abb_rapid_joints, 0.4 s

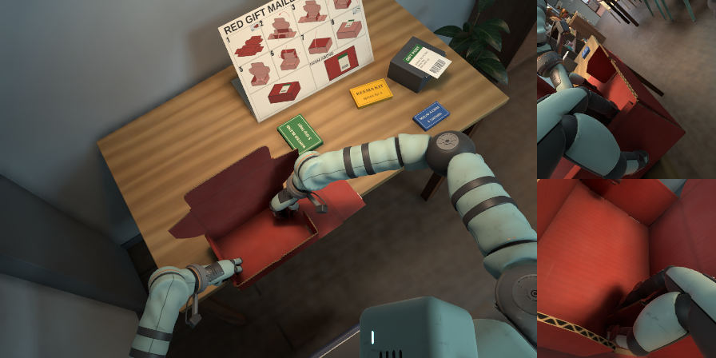R joints 81 41 -86 82 106 -47 -1, 531 -40 795, -11 -7 -99, 39 92 -11, 8, tips 13 28 104, 18 49 104, 0 49 103. L joints 43 57 -40 104 113 -71 -33, 463 167 828, 8 -8 -99, -2 100 -8, 20, tips 13 -24 104, 17 -56 105, 3 -56 104. Torso joints 215. Base. Camera 179 91 1811, 42 -13 -90, -51 -85 -12
T_ROB_R: MoveAbsJ [80.8,40.7,-85.6,81.8,106.2,-46.8,-0.8], vmax, fine, tool0;
T_ROB_R: g_MoveTo 7.9;
T_ROB_R: Set_thumb [12.9,28.3,103.6];
T_ROB_R: Set_index [17.7,48.6,103.7];
T_ROB_R: Set_middle [0.3,48.9,103.3];
T_ROB_L: MoveAbsJ [42.6,57.4,-39.5,103.7,113.0,-71.0,-33.2], vmax, fine, tool0;
T_ROB_L: g_MoveTo 19.5;
T_ROB_L: Set_thumb [12.7,-24.2,103.6];
T_ROB_L: Set_index [17.3,-56.0,105.0];
T_ROB_L: Set_middle [3.1,-56.5,104.2];
Set_torso [215.5];
Set_base [0.0,0.0,0.0];

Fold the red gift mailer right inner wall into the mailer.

T_ROB_R: MoveAbsJ [81.3,45.1,-84.9,89.3,98.8,-43.3,-1.7], vmax, fine, tool0;
T_ROB_R: g_MoveTo 25.8;
T_ROB_R: Set_thumb [12.8,19.8,104.5];
T_ROB_R: Set_index [17.7,58.4,105.4];
T_ROB_R: Set_middle [3.0,58.8,105.3];
T_ROB_L: MoveAbsJ [59.2,55.3,-47.0,104.4,109.8,-79.3,-12.5], vmax, fine, tool0;
T_ROB_L: g_MoveTo 36.9;
T_ROB_L: Set_thumb [12.6,-16.2,104.5];
T_ROB_L: Set_index [17.3,-62.9,105.5];
T_ROB_L: Set_middle [3.1,-63.4,105.1];
